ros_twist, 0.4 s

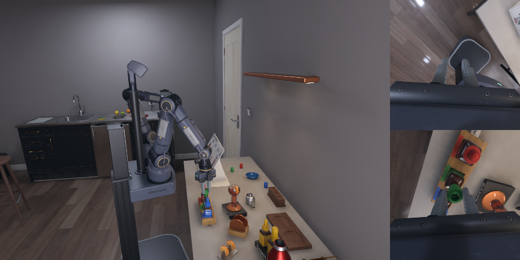R 266 -400 138, 0 0 -100, 96 27 0, 27. L 240 410 328, 1 0 -100, 50 -87 1, 25. Base. Camera -182 -1501 808, 33 91 -26, 94 -35 -4

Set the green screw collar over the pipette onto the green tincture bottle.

right_twist: {linear: {x: -0.002, y: 0.000, z: -0.061}, angular: {x: 0.00, y: 0.00, z: 0.00}}
right_gripper: {position: 0.000}
left_twist: {linear: {x: 0.000, y: 0.000, z: 0.000}, angular: {x: 0.00, y: 0.00, z: 0.00}}
left_gripper: {position: 0.025}
cmd_vel: {linear: {x: 0.000, y: 0.000}, angular: {z: 0.000}}
